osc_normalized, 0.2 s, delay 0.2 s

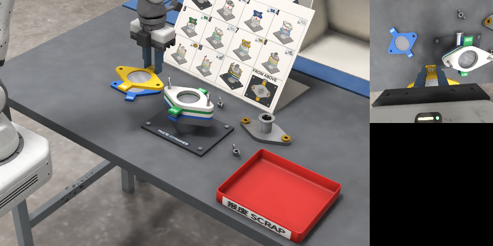R 463 -192 152, 0 0 -100, -6 -100 0, 25. Base. Camera -645 -1010 978, 68 44 -59, 56 -83 2

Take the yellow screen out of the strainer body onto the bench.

[-0.068, 0.161, -0.241, 0.000, 0.000, 0.000, 1.00, 0.000, 0.000, 0.000]
